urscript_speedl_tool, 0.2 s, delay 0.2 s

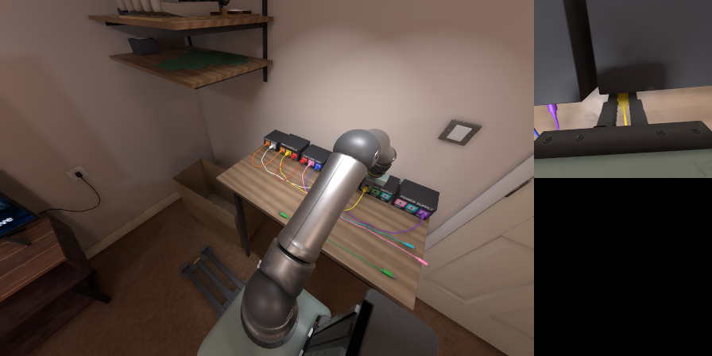R 478 637 582, 12 98 14, 78 -1 -63, 16. Base. Camera 683, 0 70 71, 100 0 0

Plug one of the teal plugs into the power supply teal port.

speedl(in_tool([-0.006, 0.001, -0.014, 0.00, 0.00, 0.00]), a=5)
rq_move(188)
set_base([0.000, 0.000, 0.00])
